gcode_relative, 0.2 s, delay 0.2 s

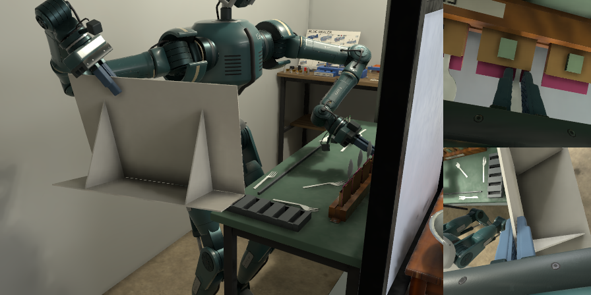R 259 -557 392, 37 46 -81, 47 -84 -26, 3. L 482 241 91, 87 23 -44, -25 97 1, 13. Base. Camera 1196 -1065 623, -70 62 -34, 67 74 -1

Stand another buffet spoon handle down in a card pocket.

T1 G91 G1 X0.0 Y0.0 Z0.0 A0.0 B0.0 C0.0 S0.0
T2 G91 G1 X-14.7 Y-2.4 Z7.8 A-0.5 B0.1 C1.0 S13.4
